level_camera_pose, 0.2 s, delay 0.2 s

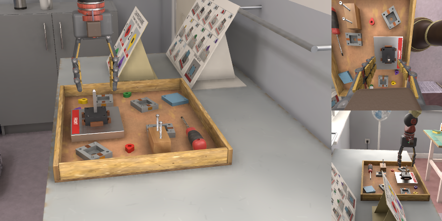R -175 367 1029, 0 100 0, -97 0 -23, 70. Base. Camera 494, 0 40 92, 100 0 0
R456592507500600500403500477070 B500500500

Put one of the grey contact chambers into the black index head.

R472590525499600500412499453070
